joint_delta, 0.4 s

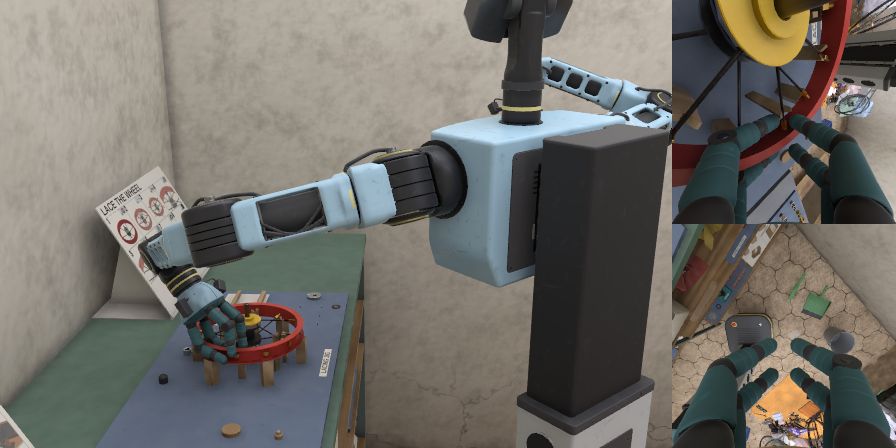R joints 112 88 -85 127 -72 111 -48, 333 -340 333, 0 0 -100, 1 -100 0, 13, tips 19 -14 131, 19 15 131, -19 15 131, -19 -14 131. L joints 68 62 -89 72 -72 103 -141, 366 383 87, -60 -27 -76, -64 -41 65, 9, tips 19 13 131, 19 -13 131, -19 -13 131, -19 13 131. Torso joints 753. Base. Camera -687 904 683, 77 -56 -30, -59 -81 -2

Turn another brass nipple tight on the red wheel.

Rt500501500i500500500m500499500 L492480499460512519467492t500496499i500504499m500505498r500495498 B500500500
